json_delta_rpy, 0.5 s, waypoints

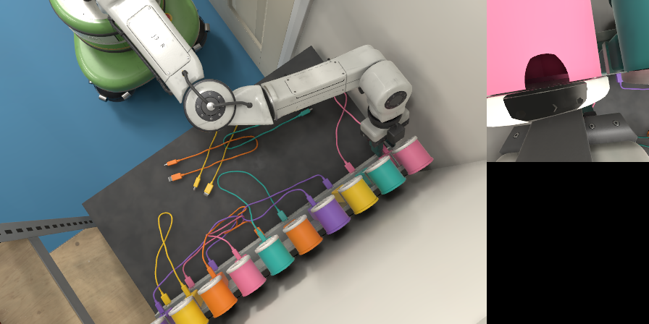R 960 305 137, 46 0 -89, 0 -100 0, 29. Base. Camera 877 -49 1124, -8 6 -100, 58 81 0

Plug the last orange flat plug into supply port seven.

{"arm": {"position": {"x": -42.0, "y": -54.4, "z": 11.7}, "rotation": {"roll": 0.1, "pitch": -1.1, "yaw": -12.0}}}
